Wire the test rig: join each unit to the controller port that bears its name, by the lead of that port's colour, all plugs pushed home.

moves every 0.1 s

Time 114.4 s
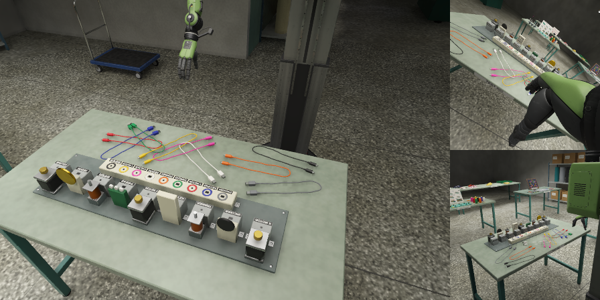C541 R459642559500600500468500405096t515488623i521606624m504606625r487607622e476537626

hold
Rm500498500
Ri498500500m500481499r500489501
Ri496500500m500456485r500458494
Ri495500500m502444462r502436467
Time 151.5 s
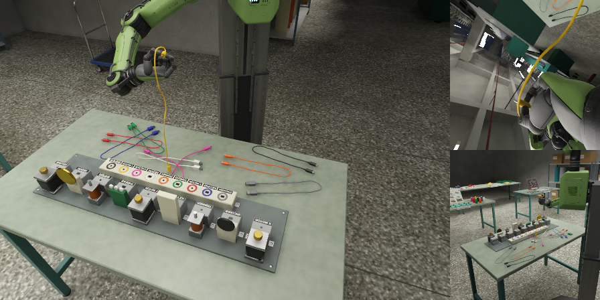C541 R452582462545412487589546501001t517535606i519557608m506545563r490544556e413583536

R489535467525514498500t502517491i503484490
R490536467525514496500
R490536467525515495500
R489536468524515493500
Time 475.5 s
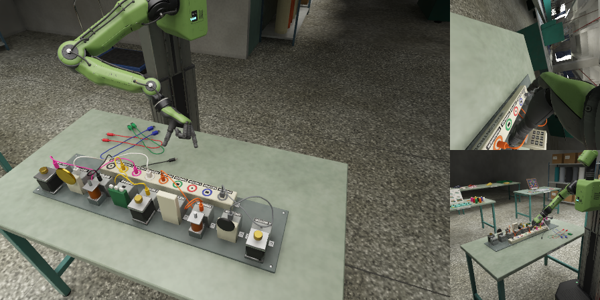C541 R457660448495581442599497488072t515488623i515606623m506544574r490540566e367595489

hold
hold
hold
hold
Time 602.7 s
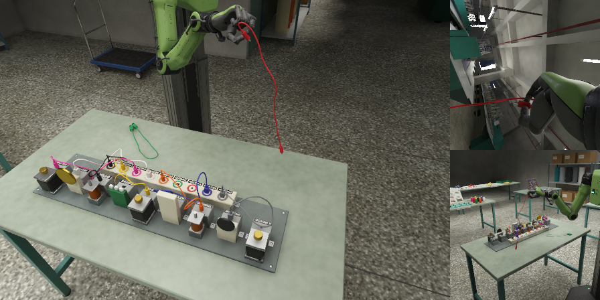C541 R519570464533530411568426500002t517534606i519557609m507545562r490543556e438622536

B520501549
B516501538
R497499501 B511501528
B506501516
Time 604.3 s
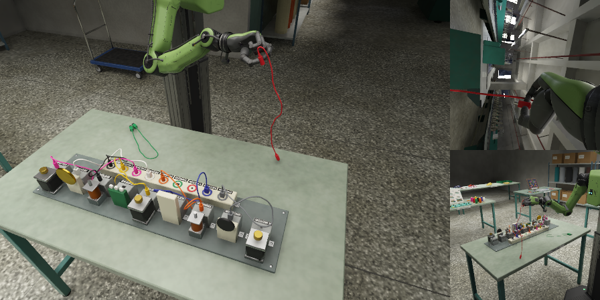C541 R526588456532524408587455519002t517534606i519557609m507545562r490543556e430616522

R471545475489499522500
R470545475491499520500
R469545475493498518500
R468544475494498515500
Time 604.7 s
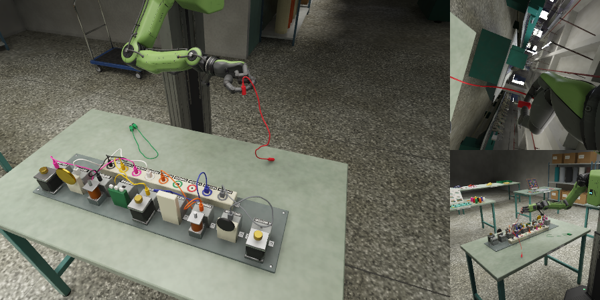C541 R514605446528521406595482525002t517534606i519557609m507545562r490543556e412605517

R467543475496499513500
R467542476498500510500
R467543476500501508500
R466543476501502505500
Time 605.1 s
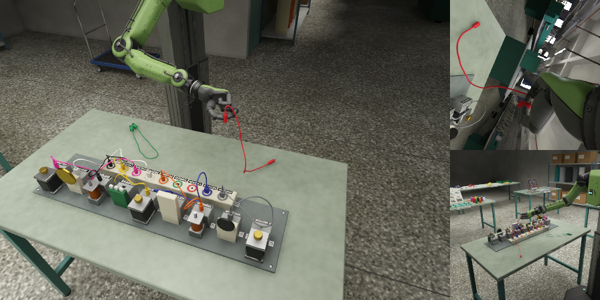C541 R499624435526522406597498526002t517534606i519557609m507545562r490543556e405600515

R466542476502503503500
R466542477503505501500
R467542478505508500500
R468543479506510499500
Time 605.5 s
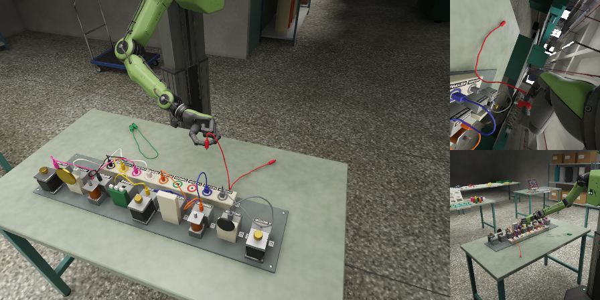C541 R482645424517528405599499517002t517534606i519557609m507545562r490543556e407602517

R469544479507512499500
R471546480508514499500t501509496i502490495
R476543483508513499500
R481537488507512500500t501511495i502488494
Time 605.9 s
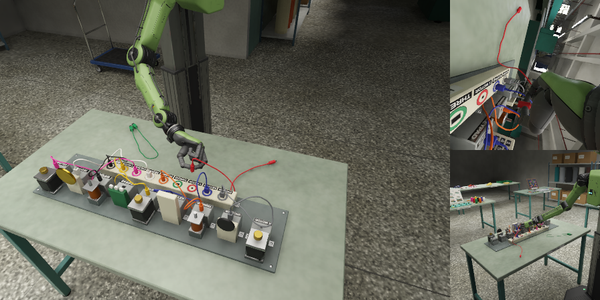C541 R469665416500538407600496498002t517534606i519557609m507545562r490543556e417608517

R488525493505508500500t502513493i502487492
R495511498t502514493i502486491
R499502500501501500500t502513493i503487492
Rt501508496i502491495
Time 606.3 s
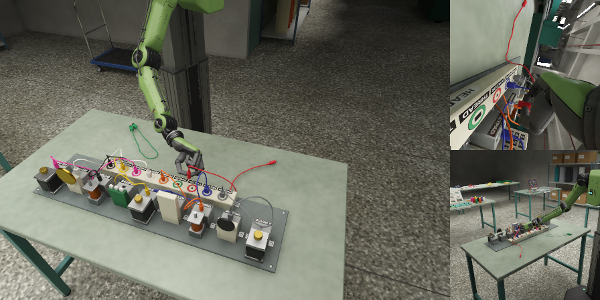C541 R467669415495541409600496493002t517534606i518556608m507545562r490543556e421610516

R500499500
R501506499501502499500
R503519497502504495500
R504524497502505494500
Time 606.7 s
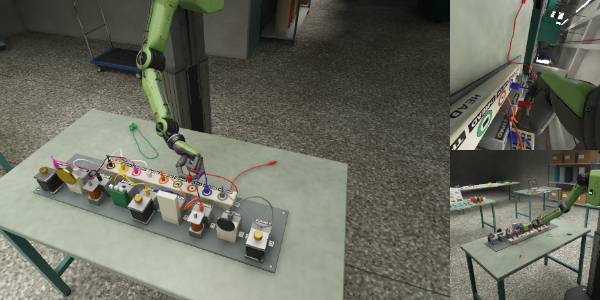C541 R468675414493543410599491489002t517534606i519557609m507545562r490543556e426611516

R503518498
R501511500500502500500t501510495i501489494
R500506501t501508496i501491495
hold
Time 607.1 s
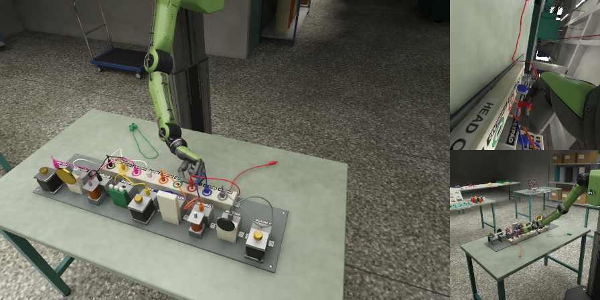C541 R468679414492543410599490486002t517534606i518557609m507545562r490543556e433612514

hold
hold
R500502500
R500504500500501499500
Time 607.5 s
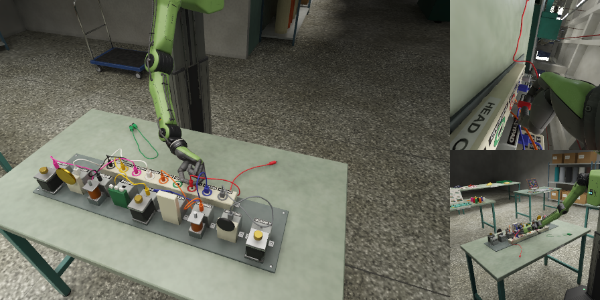C541 R468680414491543410599490486002t518534606i518557609m507545562r490543556e434612514

R500505500
R500505501
R500505501500501500500
R500505500t501509496i502490495
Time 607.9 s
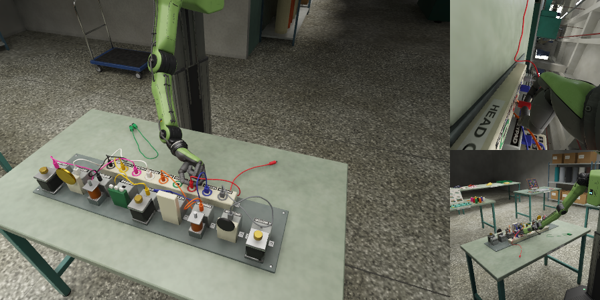C541 R468681414491543410598489485002t517534606i518557609m507545562r490543556e437612513

R500505500t501511495i502488494
Rt502512494i503487492
Rt503514493i503485491
Rt503515492i503484490
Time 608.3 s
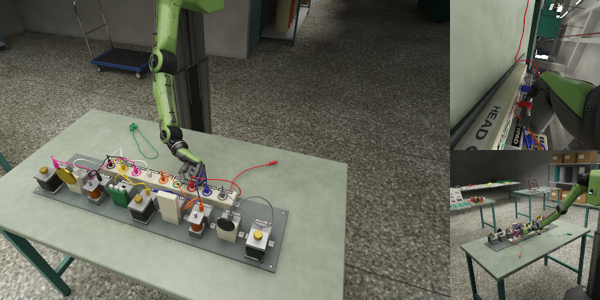C541 R468681414490543410598489484002t516534606i518557609m507545562r490543556e438612512

Rt504519489i504481487
R498505501500501500500t505525483i505476481
R497509501t505526483
R497511501501502501500i505476481
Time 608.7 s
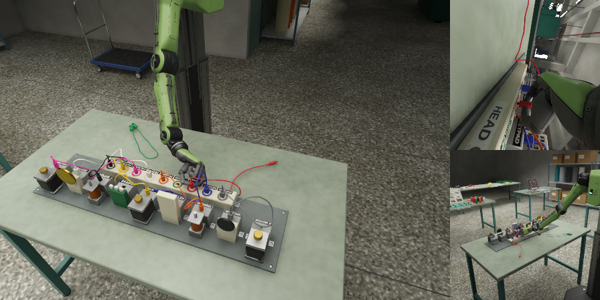C541 R468682414490542410598489484001t515535606i519556608m507545562r490543556e440611511

R497513502501503501500
R497514504
R498512504502502501500
R498513506
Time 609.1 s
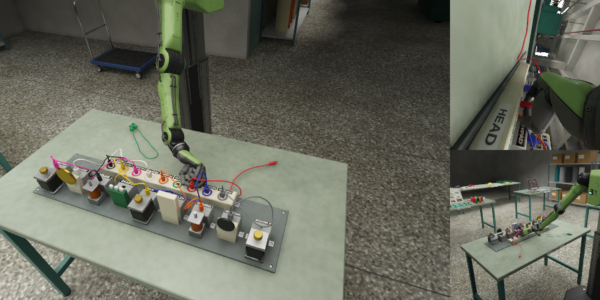C541 R468684414487543410597489481000t513535605i519556608m507545562r490543556e446610508

R498515507502503502500
R498514506503502502500
R498512506503500502500
R497508504502499501500
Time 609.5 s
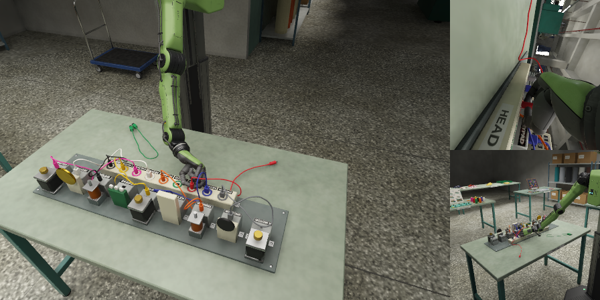C541 R468684414487543411597489480000t511536605i519557608m507545562r490543556e447610508

R496505501500499500500
R496504501
hold
R497505501
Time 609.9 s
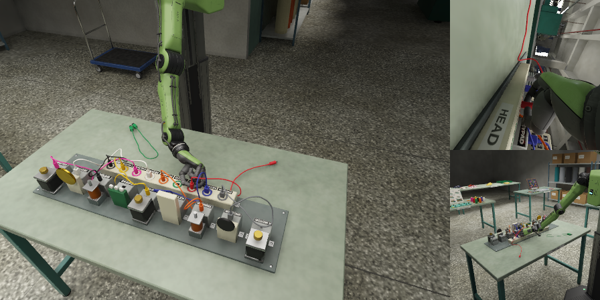C541 R468684414488543410598488481000t512536605i519557608m507545562r490543556e445610509

hold
hold
R498503500t508519489i504481487m500500502r500499502
R499502498500501500500t506506497i501495495m500499507r500499505
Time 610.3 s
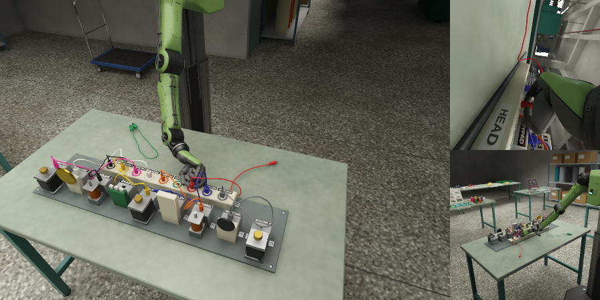C541 R468684414488543410597488481000t512536605i519557608m507545563r490543557e445610509

R499501498t506494501i499507499m500498508r500497509
R499501498t506492502i499509500m500500506r500499507
R499500500500499500500t505492502i499509501m500500506r500499507
R499497503500497500500i499505501m499501506
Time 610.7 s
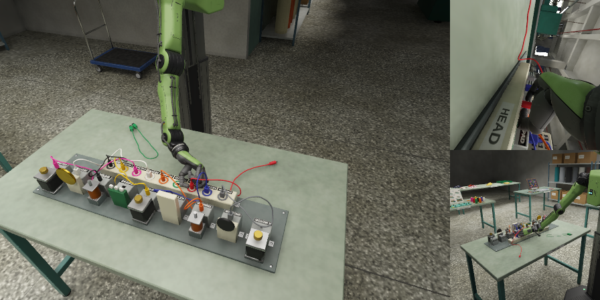C541 R468684414488543410598488482011t518528607i518566608m507543571r490541566e446610508

R500495508501495500500t500499500i499501500m499499505r500499502
R501494512501494500500i500499500m500500503
R502493516500494500500m500500501
R502491516500494500500m500501500
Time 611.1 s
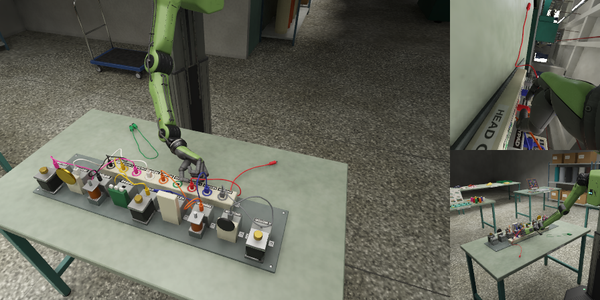C541 R469682419496544410599488490012t518528606i518566608m506543575r490540567e433613516

R502493511
Rm500500499
R501500501500500500500
hold
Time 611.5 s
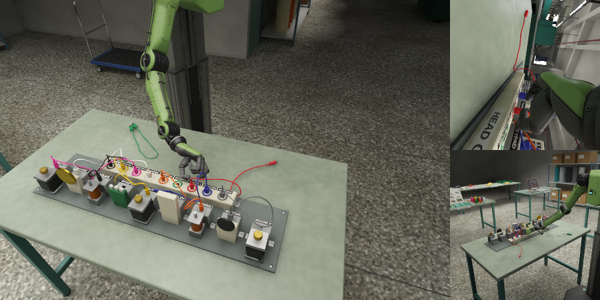C541 R469681421498544410599488492011t518528606i518566608m506543574r490540567e428614518

R500500501
R499496505501499500500
R499491508501497500500
R499489510502497500500
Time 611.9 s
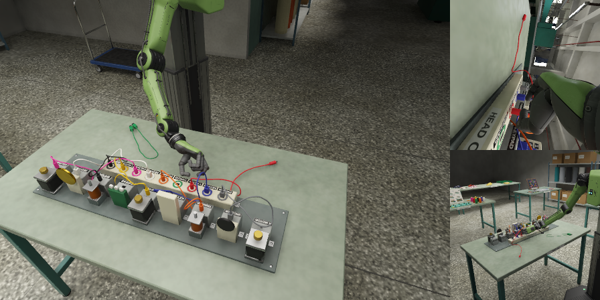C541 R469678424500545411599489494011t518528606i518566608m506543574r490540567e424613520

R500490510502497501500
R501493507
hold
hold
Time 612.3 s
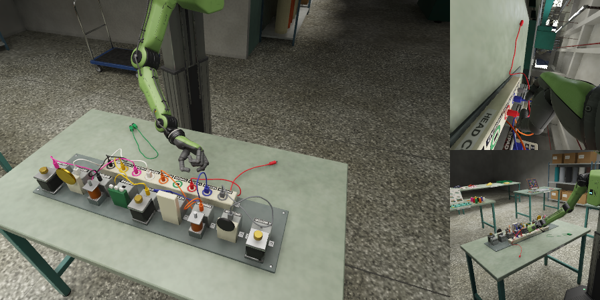C541 R469676426501547412599490496011t518528606i518566608m506543574r490540567e419612522

hold
R498494505501499500500t500499500i500501500
R498486511503497501500
R502478518504496501500
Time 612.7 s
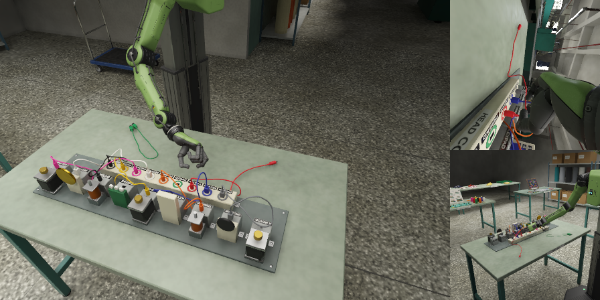C541 R469672429503549413600491498012t518527606i518567608m506543574r490540567e414610523

R510473521505496501500
R522473515505501501500
R530475506506506500500
R529481499507512500500
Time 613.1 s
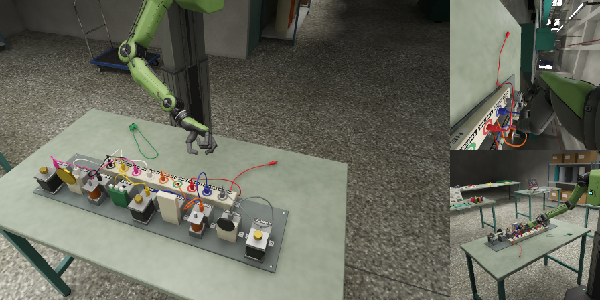C541 R478661434499556417599491493013t518527606i518567608m506543574r490540567e407606523

R523489495509515500500
R516497492510518501500
R510503490512520502500
R507506491512518502500
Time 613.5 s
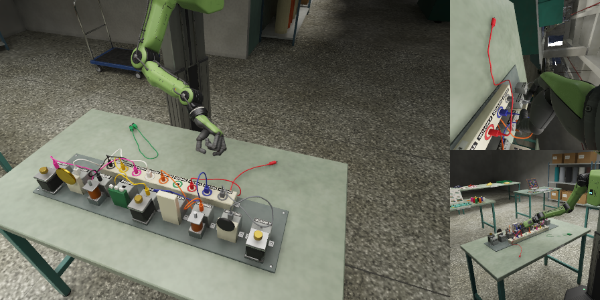C541 R484661431477568431594497465013t518527606i518567608m506543574r490540567e419612522

R504507493510514502500
R501504497506508501500
hold
R499500500
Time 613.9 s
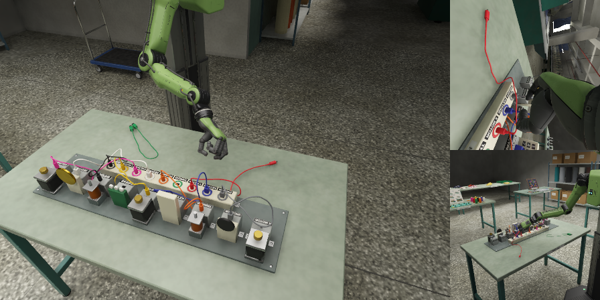C541 R484663430469573439590501456013t518527606i518567608m506543574r490540567e426614520

hold
hold
B506500500
B517500500
